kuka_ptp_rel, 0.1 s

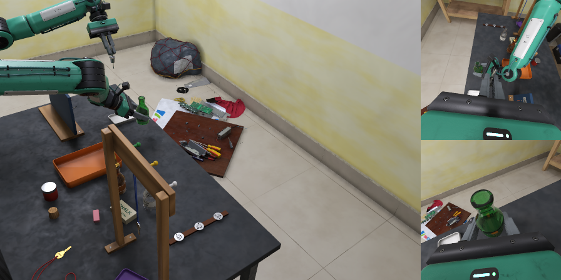R joints 80 24 -125 76 26 -66 -58, 765 -265 106, 70 -43 -57, -52 -86 1, 52. L joints 68 -11 -26 40 -114 94 106, 733 -130 354, -20 -69 -70, -95 30 -3, 7. Torso joints 785. Base. Camera -148 -1322 1081, 62 48 -62, 64 -76 6

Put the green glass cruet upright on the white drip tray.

R: PTP_REL {A1 0.24, A2 0.46, A3 0.63, A4 1.79, A5 -1.98, A6 1.46, A7 -1.83}
R: GRIP(42.1)
L: PTP_REL {A1 -0.14, A2 -0.03, A3 -0.07, A4 0.33, A5 -0.29, A6 -0.53, A7 0.52}
L: GRIP(0.0)
